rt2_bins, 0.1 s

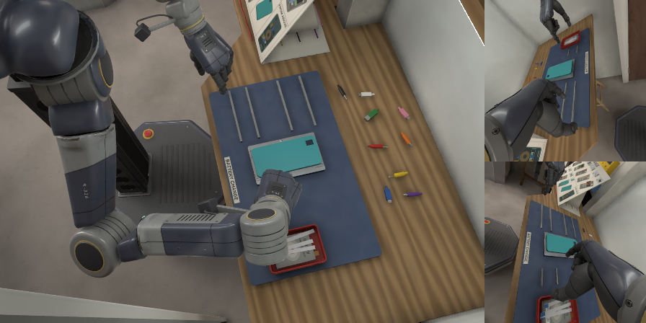R 378 -346 122, -1 1 -100, 32 95 0, 55, tips 15 -1 124, 15 94 126, 6 43 74, -10 40 66, -22 39 59. L 265 -43 113, 0 0 -100, -64 77 0, 39, tips 15 -10 124, 15 -84 125, 6 -44 74, -10 -40 66, -22 -39 59. Base. Camera 342 -577 920, -2 37 -93, 100 -5 -4

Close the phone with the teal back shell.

0 128 127 128 128 128 128 109 128 128 128 128 128 128 128 128 128 128 128 128 128 128 128 128 128 128 128 128 128 150 128 128 128 128 128 128 128 128 128 128 128 128 128 128 128 128 128 128
